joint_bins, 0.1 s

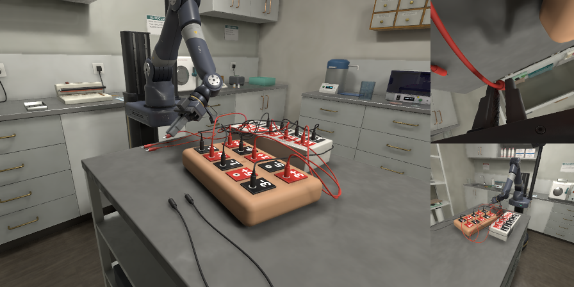R joints 4 49 96 -71 56 -33, 493 -205 936, 4 -79 -61, 99 -6 14, 11. Torso joints 549. Base. Camera 1148 -602 1170, -70 63 -34, 66 75 2

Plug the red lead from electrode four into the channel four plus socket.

128 117 128 142 129 125 0 128 128 128 128
